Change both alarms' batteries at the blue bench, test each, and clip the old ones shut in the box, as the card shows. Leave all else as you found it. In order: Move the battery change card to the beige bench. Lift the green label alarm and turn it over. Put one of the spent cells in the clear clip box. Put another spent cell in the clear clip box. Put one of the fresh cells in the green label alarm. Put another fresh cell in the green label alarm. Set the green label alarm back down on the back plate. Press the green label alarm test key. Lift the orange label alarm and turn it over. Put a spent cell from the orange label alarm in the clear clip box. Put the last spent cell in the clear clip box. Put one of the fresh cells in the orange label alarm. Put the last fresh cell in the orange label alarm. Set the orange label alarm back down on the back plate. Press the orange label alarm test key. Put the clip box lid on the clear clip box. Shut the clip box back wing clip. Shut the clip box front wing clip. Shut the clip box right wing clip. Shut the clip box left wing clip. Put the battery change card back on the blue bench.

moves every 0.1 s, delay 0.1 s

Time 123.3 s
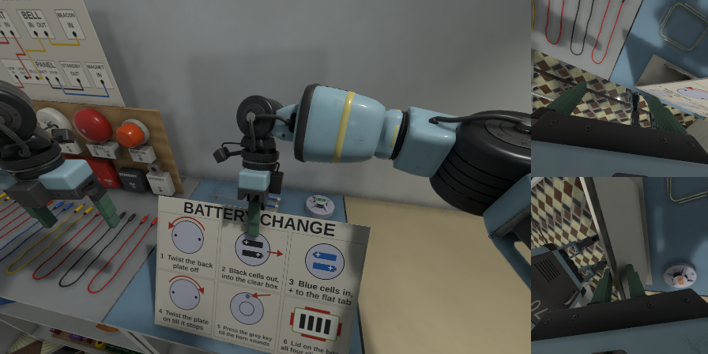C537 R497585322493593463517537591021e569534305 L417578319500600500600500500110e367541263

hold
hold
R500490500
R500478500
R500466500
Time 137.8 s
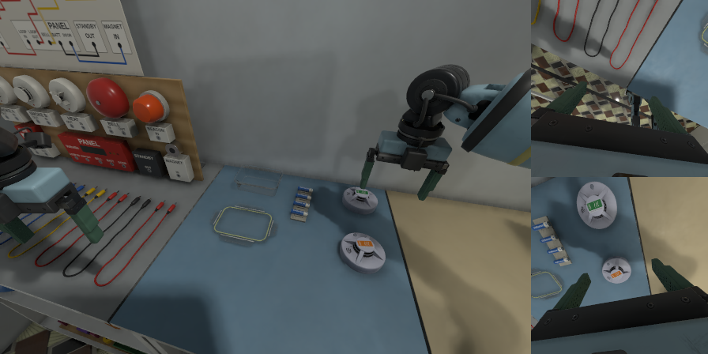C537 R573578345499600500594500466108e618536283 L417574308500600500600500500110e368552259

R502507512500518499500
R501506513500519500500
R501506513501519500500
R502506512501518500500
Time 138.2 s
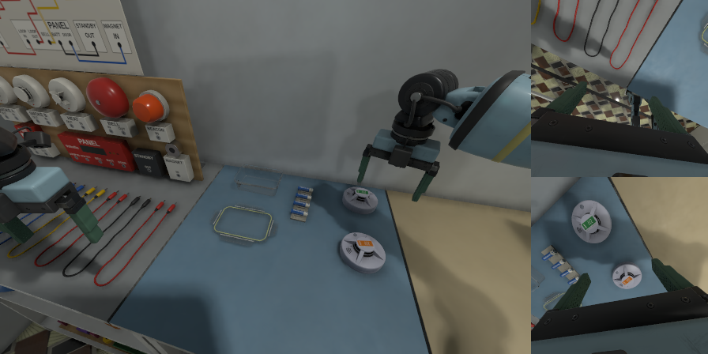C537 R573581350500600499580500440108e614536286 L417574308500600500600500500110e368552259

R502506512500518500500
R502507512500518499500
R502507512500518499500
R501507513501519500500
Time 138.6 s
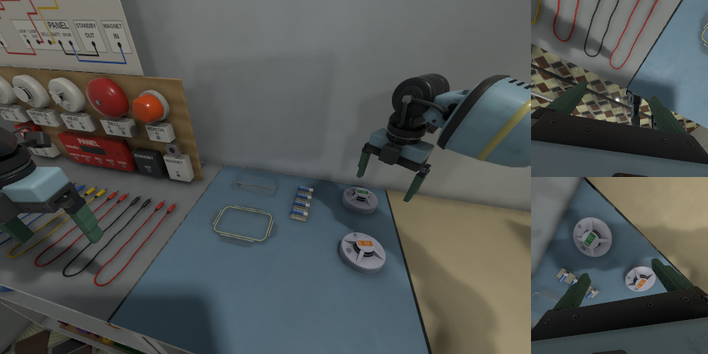C537 R574584356500600499561499421108e611537288 L417574308500600500600500500110e368552259

R501507513501519500500
R502506512500518500500
R502506512500518499500
R502507512500519499500
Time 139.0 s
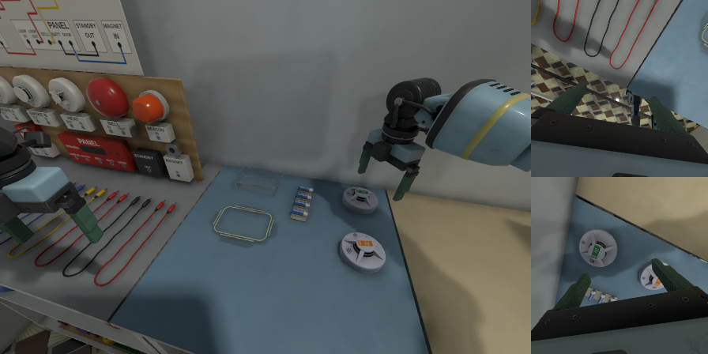C537 R575587361499600500536500407108e606539291 L417574308500600500600500500110e368552259

R502507512500519500500
R501507512501518500500
R501506513501518500500
R502506513500519499500
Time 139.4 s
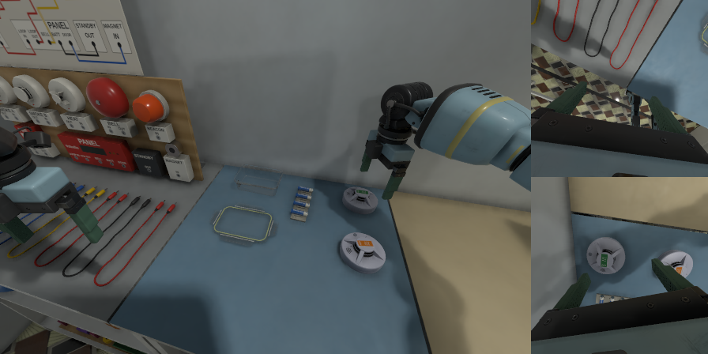C537 R575590367500600500508500400108e601540293 L417574308500600500600500500110e368552259

R502506512500519499500
R501507512501518500500
R502507512501518500500
R501505510500515500500
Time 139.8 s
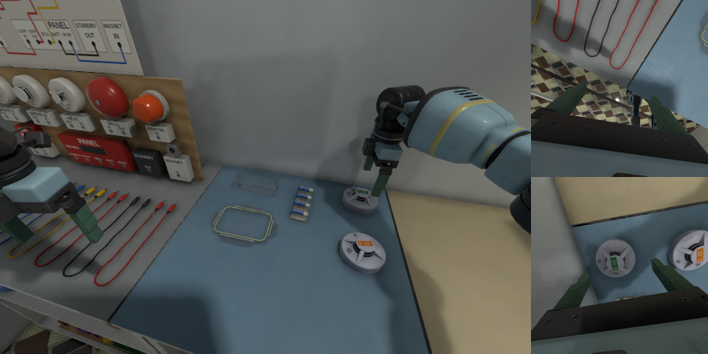C537 R576593372500600500479500402108e594541296 L417574308500600500600500500110e368552259

R501503507500511500500
R500502504
hold
hold
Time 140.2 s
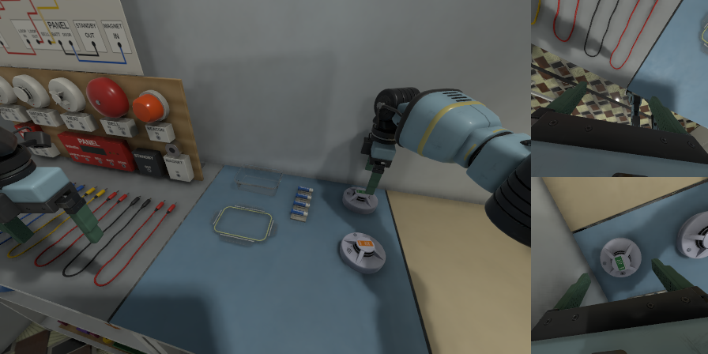C537 R576594375500600500466500406108e588542298 L417574308500600500600500500110e368552259

hold
hold
R498510501500504499500
R496522501500507499500
R495533500500506500500
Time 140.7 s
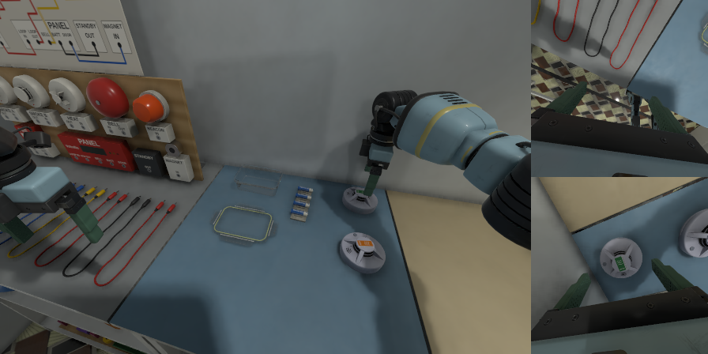C537 R576597375500600500462500407108e587543299 L417574308500600500600500500110e368552259

R497536500501504500500
R499532500
R500524500
R500513500
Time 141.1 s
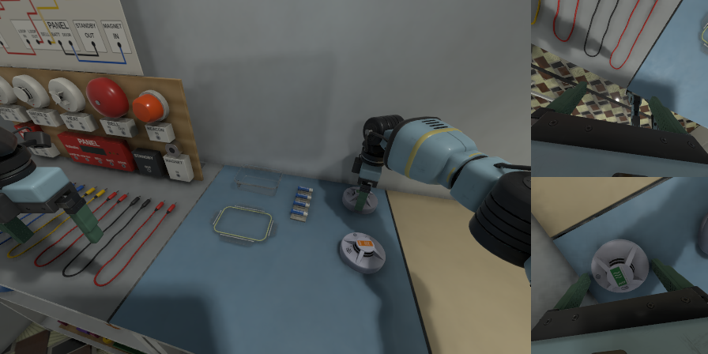C537 R575611375500600501458501409108e586550299 L417574308500600500600500500110e368552259

hold
hold
R500499500500500500460
R500500500500500500460
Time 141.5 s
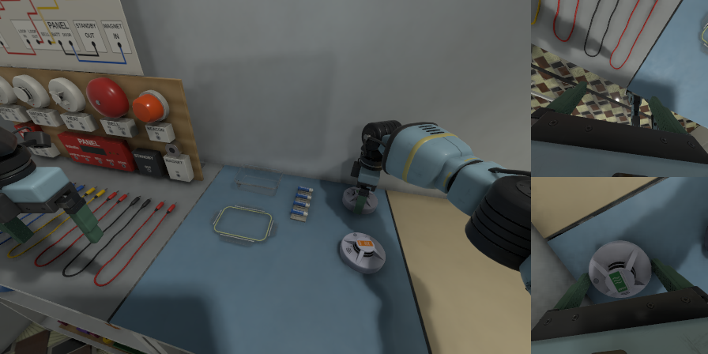C537 R575613375500600501458501409107e586552299 L417574308500600500600500500110e368552259

R500500500500500500460
R500500500500500500490
R500500500500500500490
R500500500500500500490
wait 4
R500503500
R500507500
R500510500
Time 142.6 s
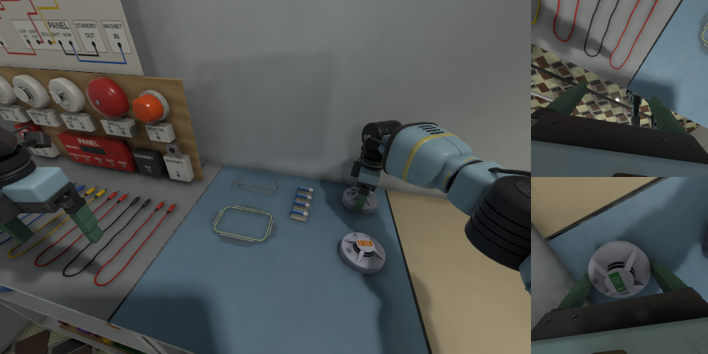C537 R575613375500600501458501409099e586552299 L417574308500600500600500500110e368552259

R500513500499499500500
R500513500499492500500
R500513500500482500500
R500513500499471500500
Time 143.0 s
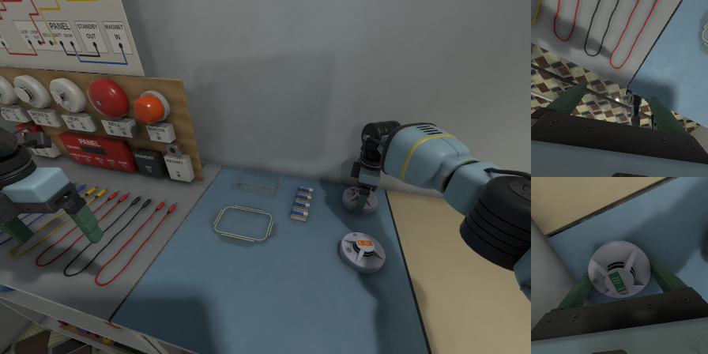C537 R575613376500600501465501406099e585552300 L417574308500600500600500500110e368553259

R500513500499463500500
R500513500499460500500
R500514500499460500500
R500514500499467500500
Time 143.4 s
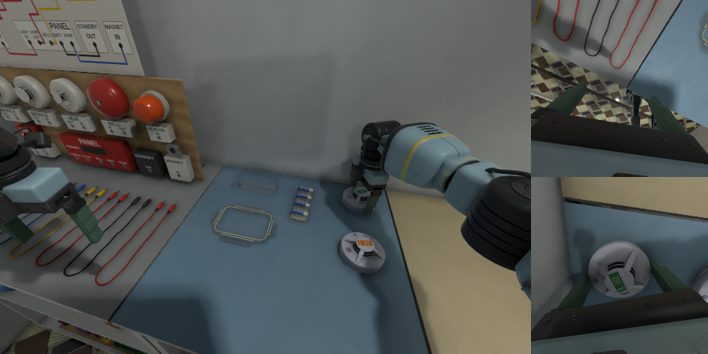C537 R575613376501600501518501402099e585552300 L417574308500600500600500500110e368553259

R500514500499477500500
R500511500499487500500
R500509500
R500508500
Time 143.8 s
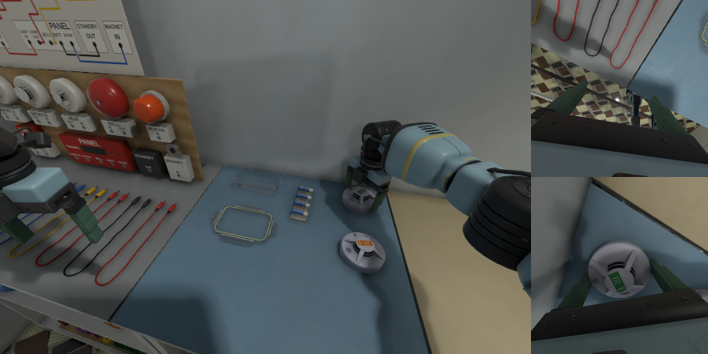C537 R575613376500600501545501411099e585552299 L417574308500600500600500500110e368553259

hold
hold
R500498499
R499487499499499501500
R491473498501498506500
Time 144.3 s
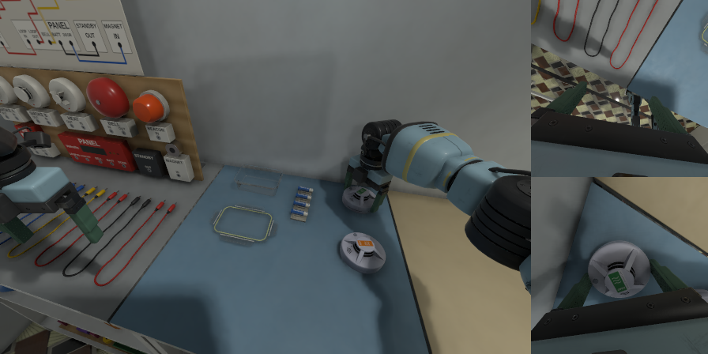C537 R575612375500600500546500411099e586552298 L417574308500600500600500500110e368552259

R482467494504496511500
R477472492505495514500
R474480492505494516500
R472484492506494517500
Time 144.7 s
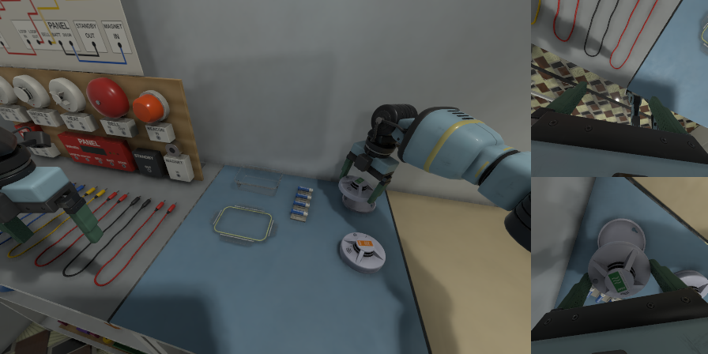C537 R567600373484598506550513414099e596547296 L417574308500600500600500500110e368552259

R472484491506494518500e524502488
R473483491506494518500
R473482491506494517500
R473483491506494517500
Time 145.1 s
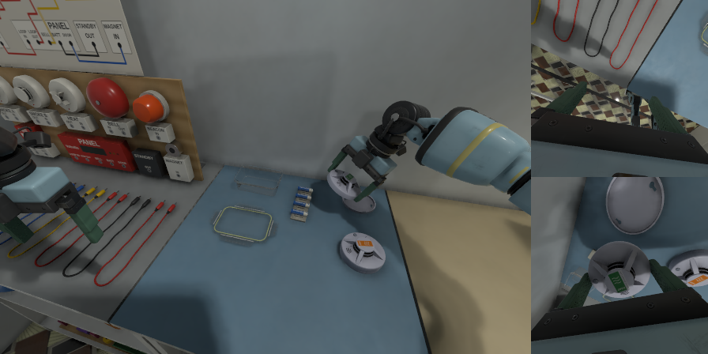C537 R555593369458590512551534421099e606549291 L417574308500600500600500500110e368552259

R473483491506494517500
R473482491506494517500
R473482490505494518500
R474482490505494518500
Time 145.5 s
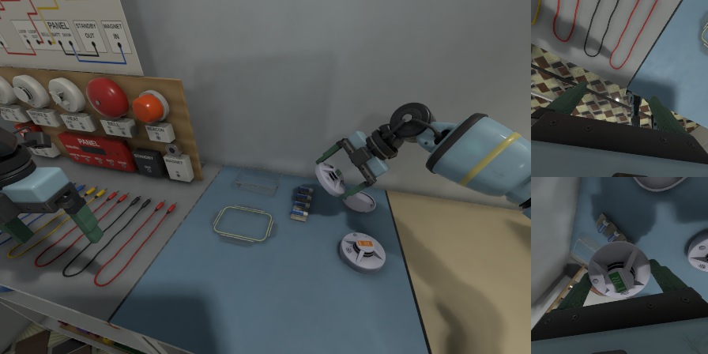C537 R543585364436575515547554430099e611553288 L417574308500600500600500500110e368552259

R474482491506494517500
R474481491506494517500
R475481490506494517500
R475481489506494517500
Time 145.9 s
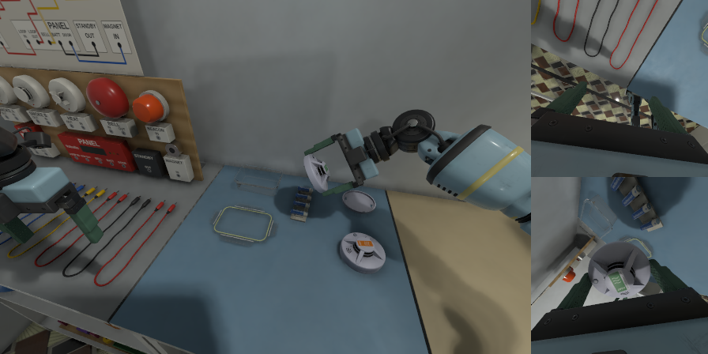C537 R532576360417555513537570439099e612559286 L417574308500600500600500500110e368552259

R475481489506494517500 L502499501500500499492
R475481490506494517500 L509491504501498496500e502494504
R475481490506494517500 L518482508502496493485e503486507
R476481489506494517500 L528472513503495488500e505479510
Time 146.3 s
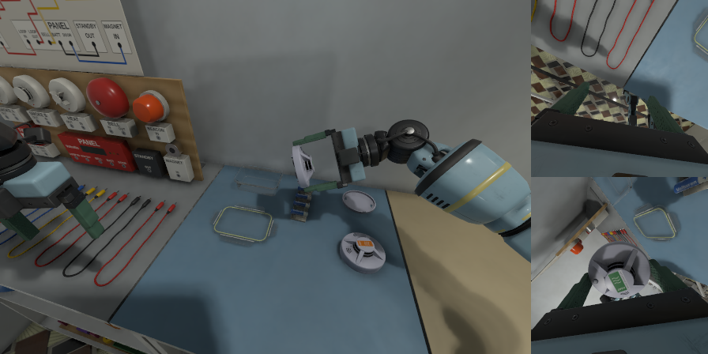C537 R521568355405531509522583449099e611567285 L420572310504600501600496502095e368552259

R476481489506494517500 L535465517503494485484e507476512
R476480489506494517500 L537461518503493484500e511480516
R476481489506494517500 L537461518504492483484e512487516
R477481489506494517500 L537461518504492483500
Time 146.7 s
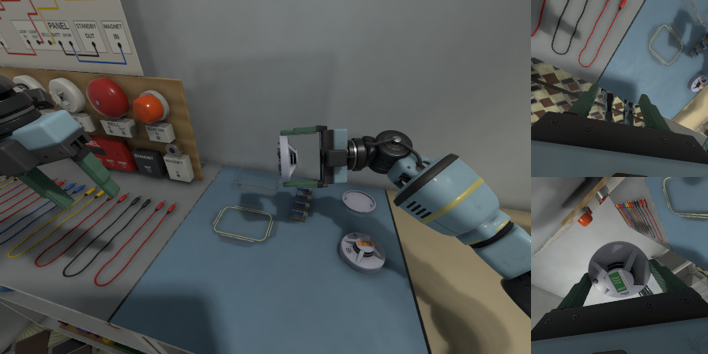C537 R510559351400505502504591459099e605575286 L435556317526596507596474511065e372542265

R477480488506494517500 L537461518504493483485
R478480488506494517500 L538461518504493483500
R478481489506494517500 L537461518504492484486
R478481489506494517500 L537460518504492484500
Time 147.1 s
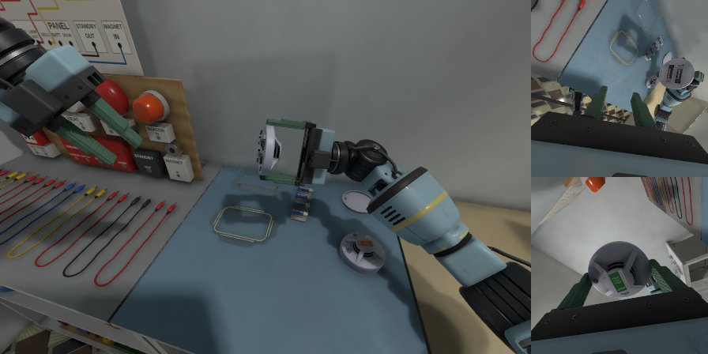C537 R500551345402480492484593467099e594584287 L451539324548586516584450519036e378539273

R478480488506494517500 L537461519504493483490
R479481488505494517500 L537470519504493483500
R479481488505494517500 L536480518504493484500e511499509
R479481488506494517500 L530496515503494487500e505507505
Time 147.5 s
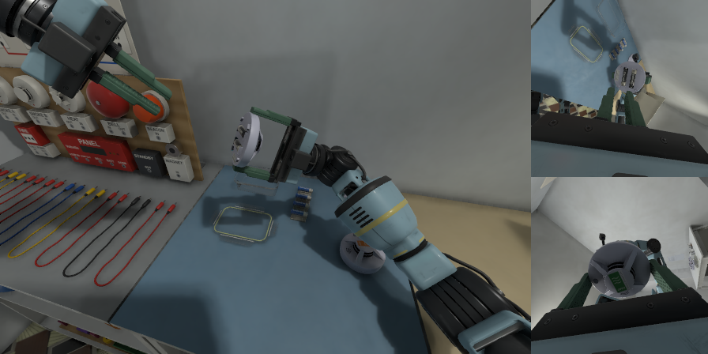C537 R491543340412457480463589472099e579589288 L467524332565571526567430524019e386536280

R480482488506494516500 L523509511503495490500
R483486490505495513500 L512511506501497494500
R488487492504496511500 L504502501501499498497
R493494496 L500501499500500500497
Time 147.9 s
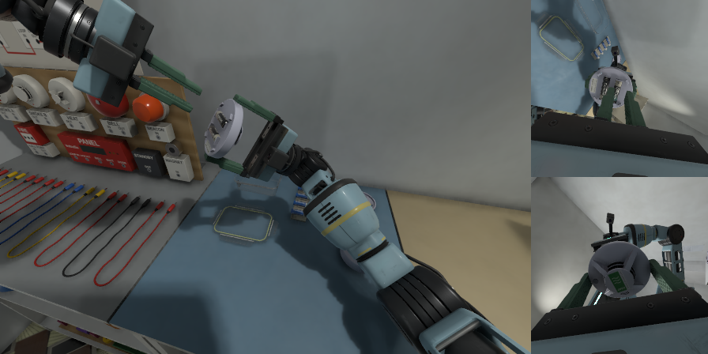C537 R483535335425441469446581475099e563590288 L476525336572562532556421526019e388539282

L500501500
hold
R500500500500500500500
R500500499
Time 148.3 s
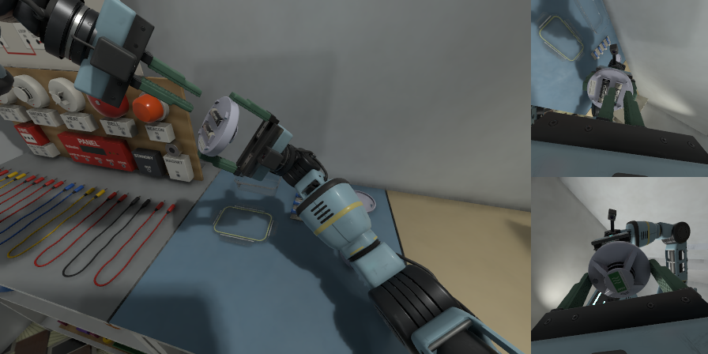C537 R482534335427439468444579475099e560589288 L476525336572562532556422526016e388539282

hold
hold
hold
B500501497
B500503487
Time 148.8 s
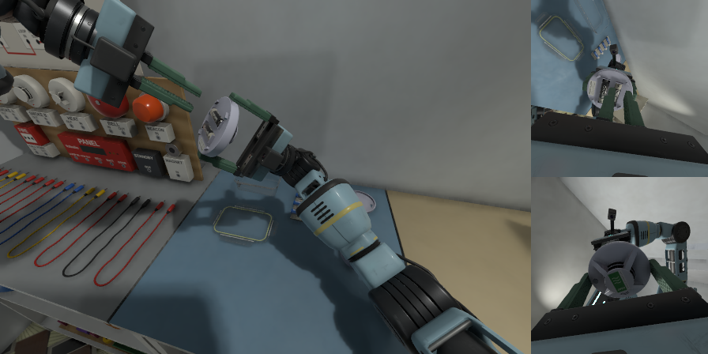C537 R482535335428439468444579475099e560589288 L476525336572562532557422525016e388539282

B500506474
B500510460
B500513448
B501516439
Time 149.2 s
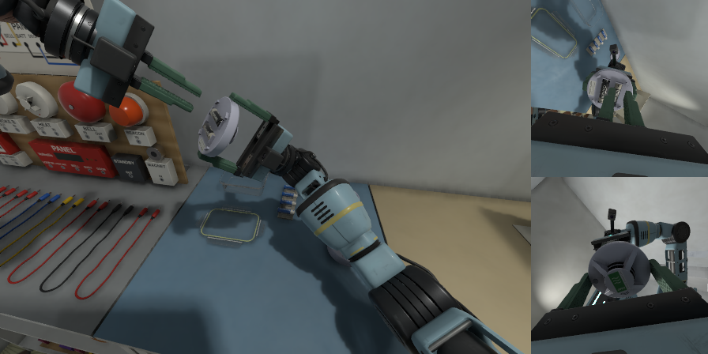C537 R482535335428439468444579475099e558589289 L476525336572562532557422525016e387539280

B501517433
B501518429
B501519427
B501518428
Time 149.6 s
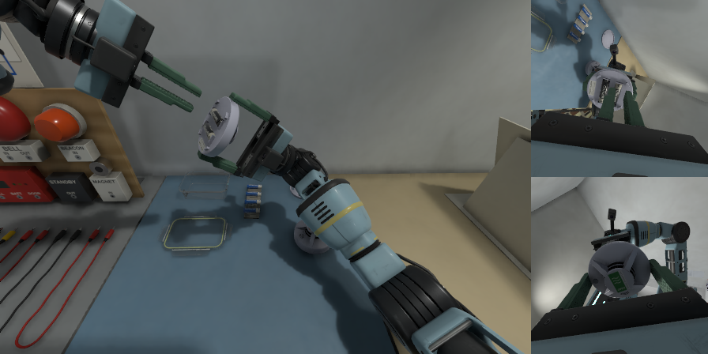C537 R482535335427439468444579475099e558589290 L476525336572562532557422526016e387539279

B501517433
B501515440
B501513449
B500510460
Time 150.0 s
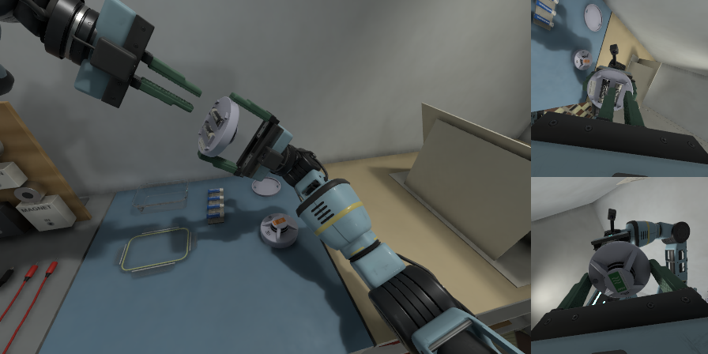C537 R482535335427439468444579475099e559589289 L476525336572562532557422526016e387539280

B500506473
B500503487
hold
hold
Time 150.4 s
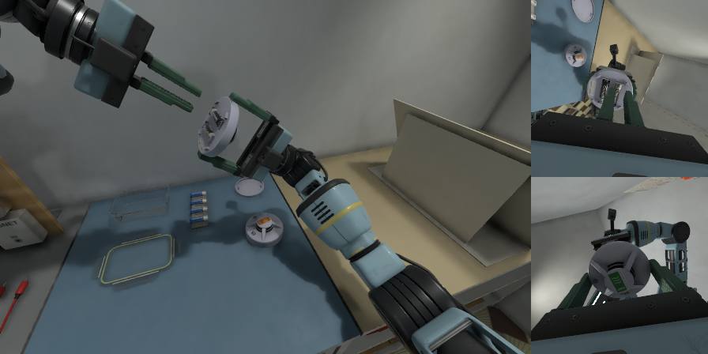C537 R482535335428439468444579475099e560589288 L476525336572562532557422526016e388539282

hold
hold
L507506500502501499500
L513512500505501499500
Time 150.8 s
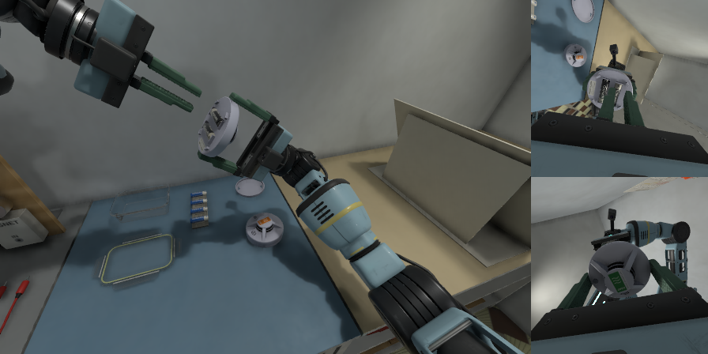C537 R482535335428439468444579475099e560589288 L476525336572562532556421525016e388539282

L513512501505501499500
L511509501
L509508502501500500500
L507506503
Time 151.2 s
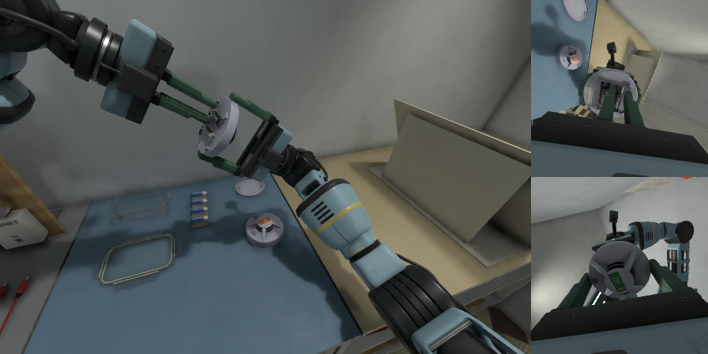C537 R482535335428439468444579475099e560589288 L481530337573559534556419520016e388542283

hold
hold
L501501500500500500493
hold
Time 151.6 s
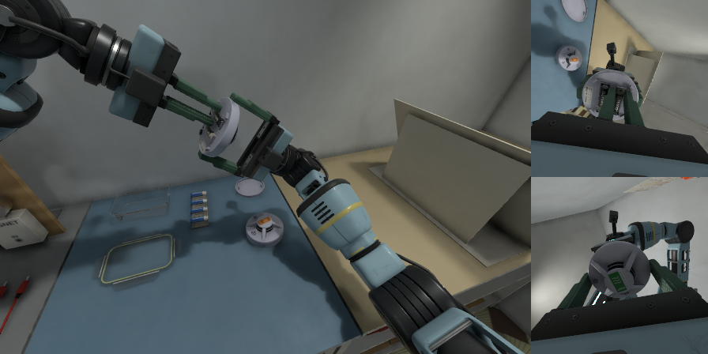C537 R482535335427439468444579475099e560589288 L482531337573559535556420520016e389543283

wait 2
L501500500500500500497
L500499499502498500497
L499498498503496500497
L498497498503495501497
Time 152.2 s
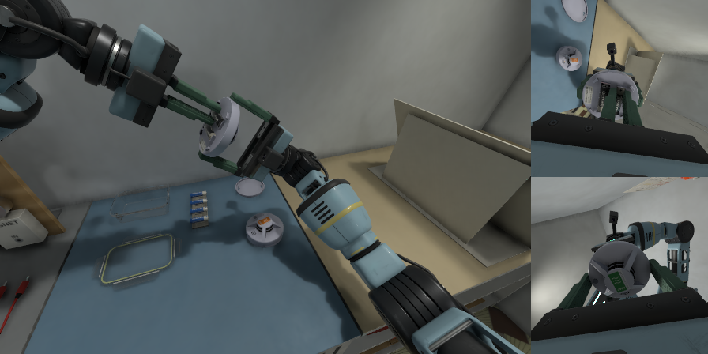C537 R483535335428439468444579475099e560589288 L482531337572559536556420520012e389543283

L498497498504495501497
L498497498504495501497
L498498498503496501497
L499499498502498501497
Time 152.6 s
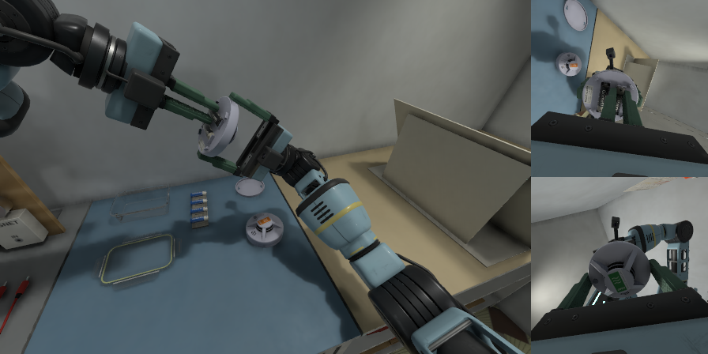C537 R482534335428439468444579475099e560589288 L482530337568558545556419520012e387541282

L500500499500499500505
hold
hold
hold
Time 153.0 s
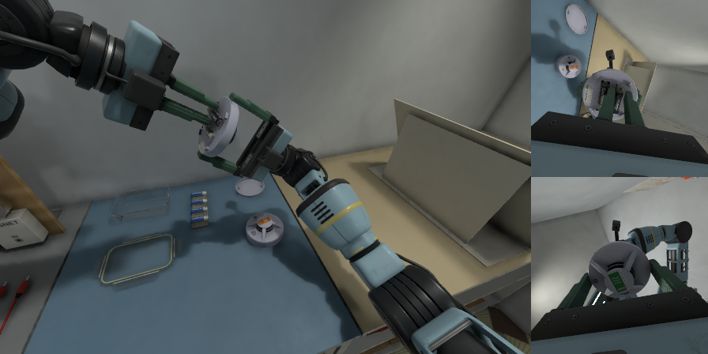C537 R482535335427439468444579475099e560589288 L481530336567557547555419520017e387541281

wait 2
L500501500499501500500
L502502501496507499500
L504503503493511497500
L504503503494508498500
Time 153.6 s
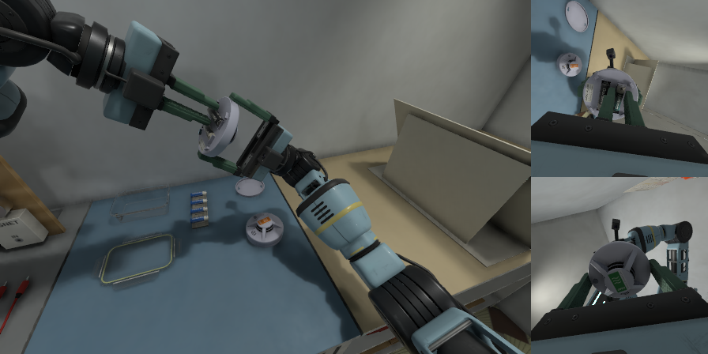C537 R482535335428439468444579475099e560589288 L482530336569558543556419520017e387542282

L502502501
hold
hold
L501500500500500500483
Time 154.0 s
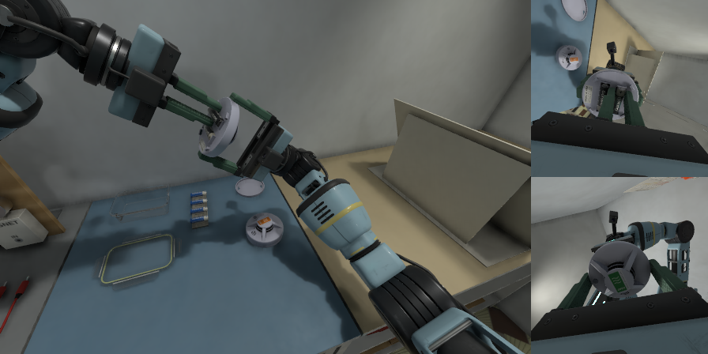C537 R482535335428439468444579475099e560589288 L483531337573559535556420520017e389543283

hold
hold
hold
hold
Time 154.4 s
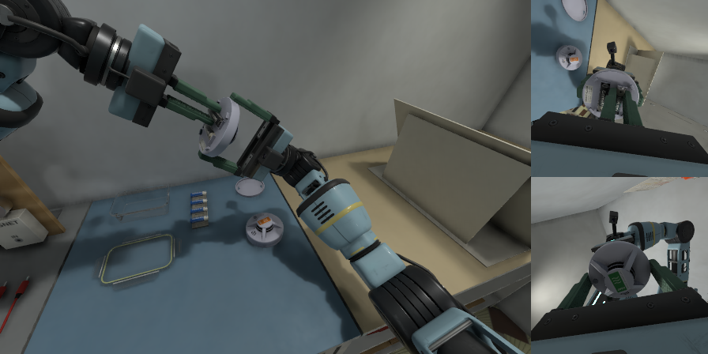C537 R483535335428439468444579475099e560589288 L483531337573559535556420520013e389543283

hold
L499500500
L498499499
L496497498
L494495498
L491493497
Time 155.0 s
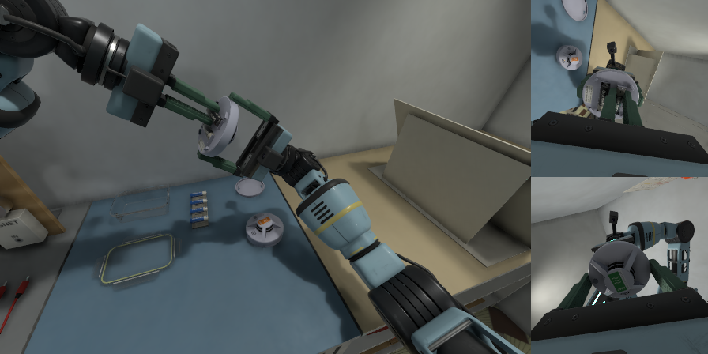C537 R482534335428439468444579475099e560589288 L482531337573559535556420520013e389543283

L488492497
L478494497499500502500
R500500500499499500500 L467499498498501505500
R500500500492493497500 L462514506497501508500
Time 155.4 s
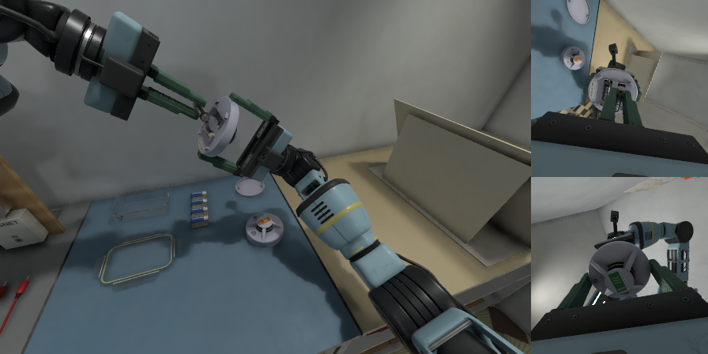C537 R482535335428439468444579475099e560589288 L476528335572560534557420520013e386542281

R499500500484486493500 L463529513495501511500
R500500500474478488500 L464536517494501513500e495501495
R501499500466472485500 L463536517494501513500
R501499499464470484500 L463536516495501513500
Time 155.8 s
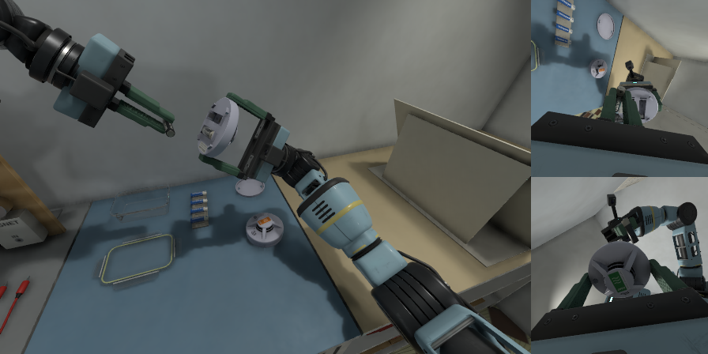C537 R482535335428439468461575447099e562588289 L459538340563572529569431524013e382543277

R500501500463469484500 L463537516495501513500
R500500500463469484500 L463535516495501513500
R500500501463469484500 L463535516494501513500
R500499500463468484500 L463535516494502514500
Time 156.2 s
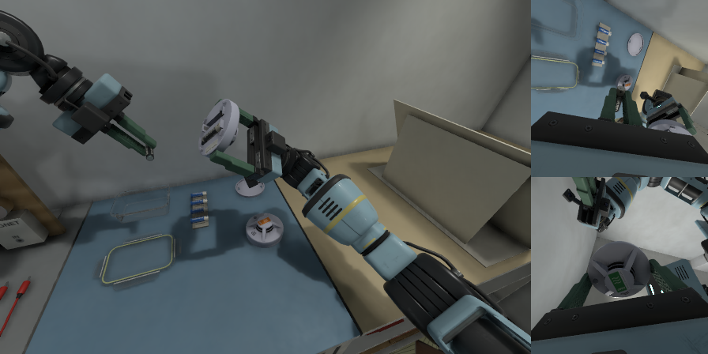C537 R482535335428439468511535407099e567585291 L443554348548585522581447528013e382544277

R500499500463468484500 L463534516495502514500
R500500500463469483500 L463534516495501513500
R500500500463469483500 L462534516495501513500
R500500500462469484500 L462534517495501513500
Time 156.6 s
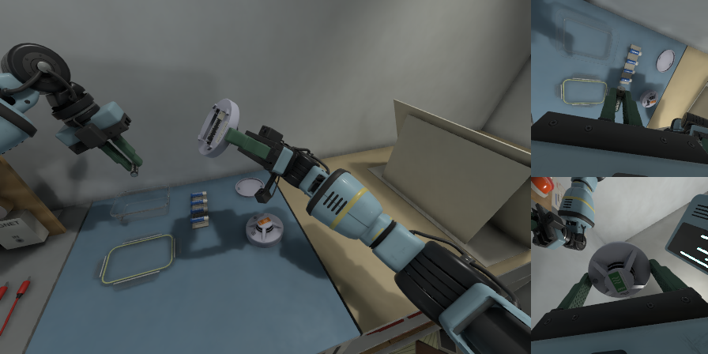C537 R482535335427439468556475421099e570580294 L427569355531594513590467529013e385545280

R500500500462469484500 L462534517495501513500
R500500500463469484500 L462533516496501513500
R500499500464470485500 L464532515496501513500
R500500500470475487500 L470526514496501511500
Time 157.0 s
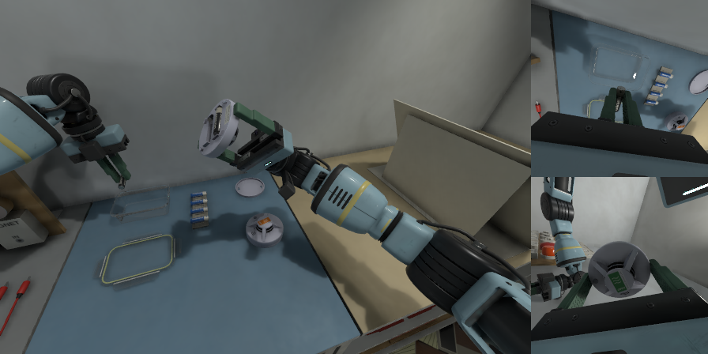C537 R482535335428439468568429481099e574575295 L410584362513599504595487529013e391546285

R500500500479482491500 L478519511497501509500
R501500500489491495500 L488510506
hold
R499499499500499500500
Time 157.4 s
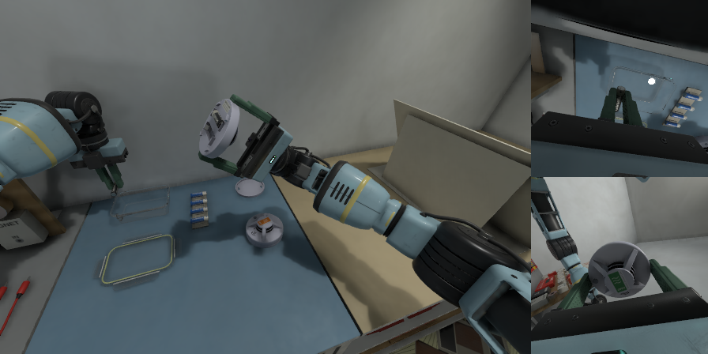C537 R482535335427439468556421524099e575572296 L400593367500600499596500529013e399547290

hold
R500500500
hold
hold
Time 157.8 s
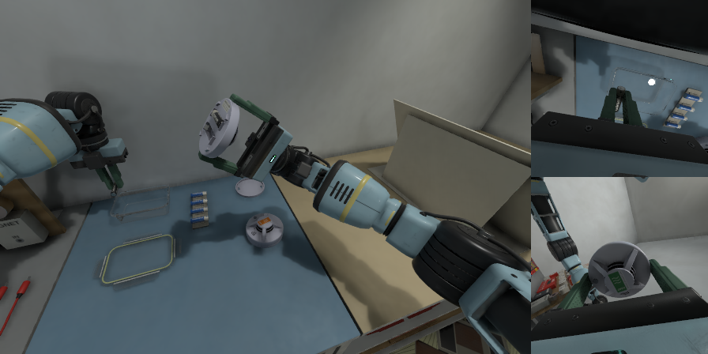C537 R482535335428439468556421525099e575572296 L400593367500600500596500529013e399547290

hold
L503511500
L507524500
L506535500
L504538500
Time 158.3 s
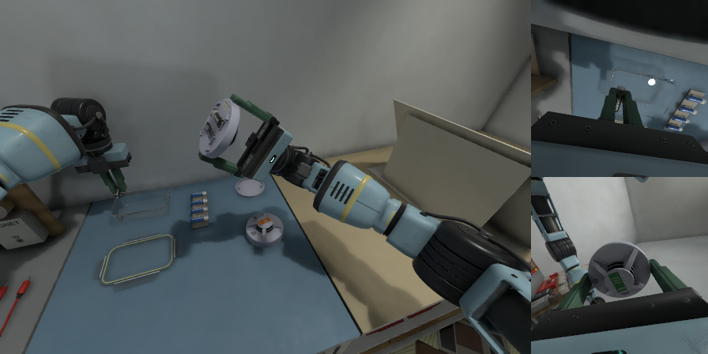C537 R482535335428439468556421525099e575572297 L401598367500600500596500529013e399549290

L502532500
L500522500501500501510
L500511500501500501504
hold
